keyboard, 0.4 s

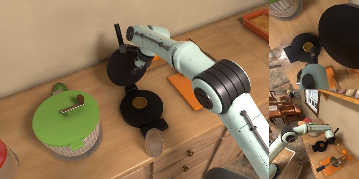R -37 691 692, -46 89 2, -25 -15 96, 40. Camera 1805, -3 76 65, 100 5 0

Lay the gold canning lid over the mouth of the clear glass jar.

> d17 f50 s21 i1 q8 l14
